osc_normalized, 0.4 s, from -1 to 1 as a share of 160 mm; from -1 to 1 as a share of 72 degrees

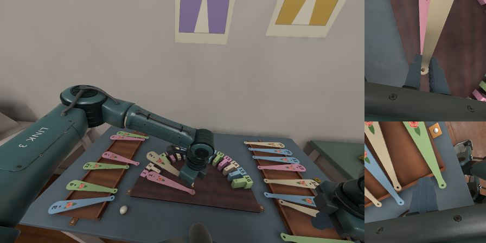R 283 -357 103, 0 -1 -100, -97 25 0, 0. L 375 18 99, 8 17 -98, 91 -41 1, 14. Base. Camera 117 10 532, 82 10 -56, 11 -99 0

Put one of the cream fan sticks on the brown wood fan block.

[0.000, 0.000, 0.000, 0.000, 0.000, 0.000, 1.00, 0.002, -0.045, -0.051, 0.003, 0.003, -0.005, 1.00, 0.000, 0.000, 0.000]
